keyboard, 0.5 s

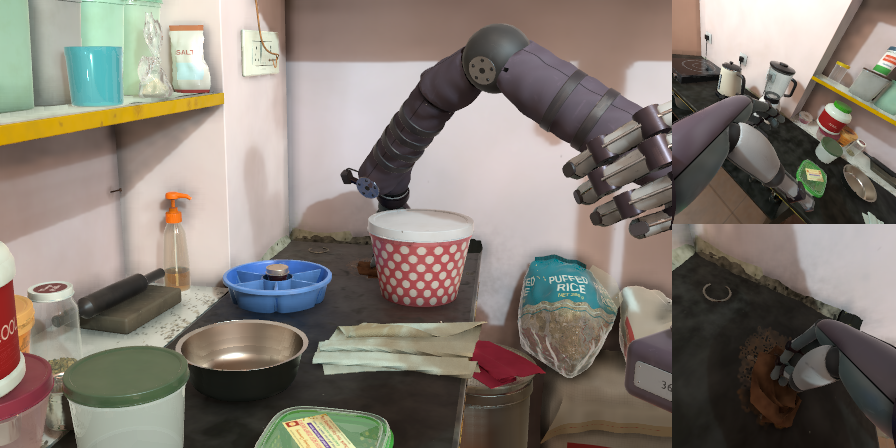R 83 427 1458, -23 97 -9, 38 18 91, 0, tips 16 60 132, 21 38 137, 5 36 135, -11 39 134, -28 45 121. L 205 74 482, -55 54 64, 77 4 63, 114, tips 15 24 137, 21 -109 141, 4 -109 141, -13 -110 136, -28 -111 118. Camera 439, 0 23 97, 100 0 0

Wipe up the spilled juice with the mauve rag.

R> a2 w30
